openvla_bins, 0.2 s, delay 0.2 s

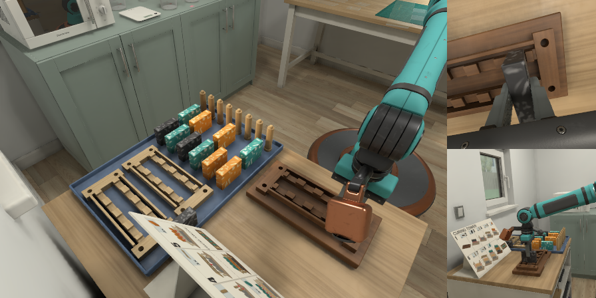R 295 130 631, 1 71 70, 75 46 -47, 25. Camera 1436, -1 -71 -70

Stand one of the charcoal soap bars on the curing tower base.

128 128 127 128 128 128 1
